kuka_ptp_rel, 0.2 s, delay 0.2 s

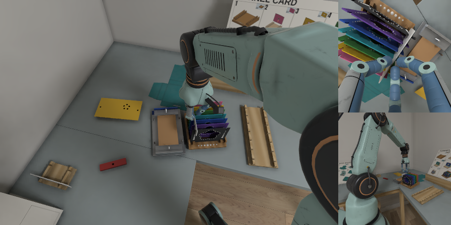R joints 18 6 104 0 60 -76, 395 -137 133, -4 -4 -100, 52 85 -6, 9, tips 0 -14 147, 10 7 146, -10 7 146. Torso joints 155. Base. Camera 168 127 638, 45 -32 -83, -58 -81 0

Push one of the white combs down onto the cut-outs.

PTP_REL {A1 1.40, A2 0.00, A3 0.87, A4 2.02, A5 -1.41, A6 -2.48}
GRIP(10.4)
SET_index({index_x 1.3, index_y 0.0, index_z 0.0})
